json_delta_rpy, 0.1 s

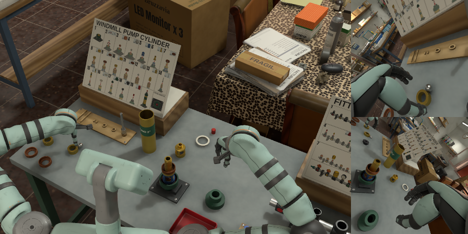R 419 -302 240, 0 0 -100, 94 35 0, 33, tips 13 17 104, 20 62 106, 5 62 105. L 606 264 94, 0 -1 -100, -91 -42 0, 58, tips 13 -4 104, 20 -74 105, 5 -75 106. Base. Camera -414 -245 1214, 72 8 -69, 10 -100 -1

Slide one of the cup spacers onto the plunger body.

{"right": {"position": {"x": 0.1, "y": 0.4, "z": 0.1}}, "left": {"position": {"x": 2.4, "y": 5.9, "z": -5.9}, "rotation": {"roll": 0.1, "pitch": -0.2, "yaw": 2.3}, "grip": 0.71}}
